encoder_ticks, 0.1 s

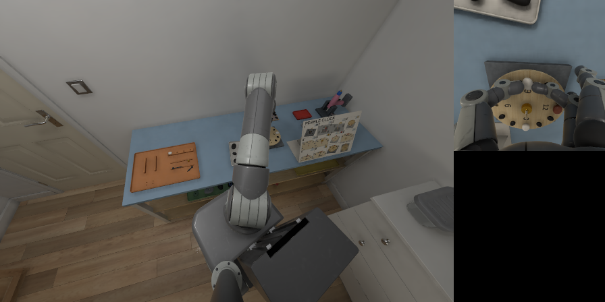R joints 41 62 -14 81 7 46 -53, 462 -488 59, 0 0 -100, 93 -36 0, 12, tips 0 -22 158, 30 95 177, 0 14 160, -30 95 177. Torso joints 883. Base. Head -34 57. Camera -2 118 940, 46 -31 -83, -56 -83 0
2519,2756,1893,2965,2129,2568,1441,12,0,-22,158,30,95,177,0,14,160,-30,95,177,883,0,0,2048,1662,2692

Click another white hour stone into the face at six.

2519,2755,1893,2969,2129,2565,1441,0,0,-16,155,30,95,176,0,7,158,-30,95,176,883,0,0,2048,1663,2692
